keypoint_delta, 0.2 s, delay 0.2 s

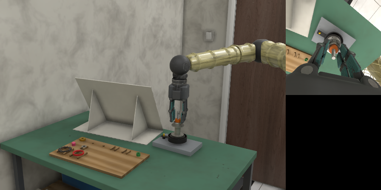R 155 472 1349, 0 100 0, 94 0 -33, 35. Base. Camera 614, 0 27 96, 100 0 0

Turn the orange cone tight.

R501500499502499457496500543 B500500500
